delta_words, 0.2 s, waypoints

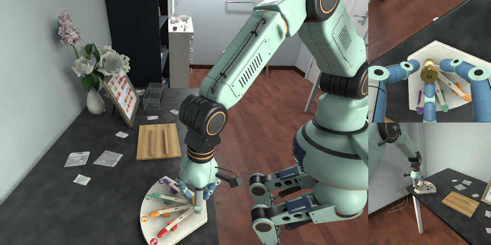R 39 462 363, 0 100 0, -88 0 -47, 35, tips 0 -25 147, 23 13 147, -22 13 147. Base. Camera 1256, 1 53 85, 100 -1 0

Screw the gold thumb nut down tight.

R ccw 26t500500500i500500500m500501500 B500500500
